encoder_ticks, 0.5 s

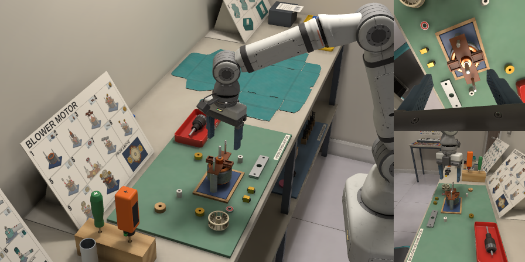R joints -6 13 101 0 66 -54, 538 48 178, 1 0 -100, 87 -50 1, 79. Torso joints 344. Camera 421 1345 1067, 12 -82 -55, -99 -14 0
1981,2192,3198,2045,2797,1434,79,344

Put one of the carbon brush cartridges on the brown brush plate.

1907,2142,3334,2044,2714,2105,24,344
